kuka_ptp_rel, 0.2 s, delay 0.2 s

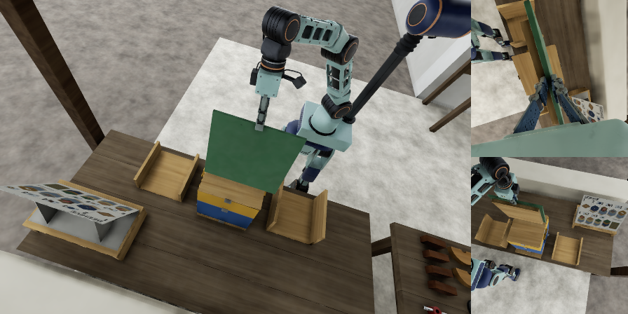R joints 56 27 23 48 1 102 54, 452 -322 690, 17 11 -98, 98 1 17, 12. Torso joints 449. Base. Camera 965 -338 1228, -55 -3 -83, -28 95 15

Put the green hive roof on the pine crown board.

PTP_REL {A1 0.17, A2 0.13, A3 -0.07, A4 -0.01, A5 0.05, A6 -0.07, A7 -0.24}
GRIP(0.0)
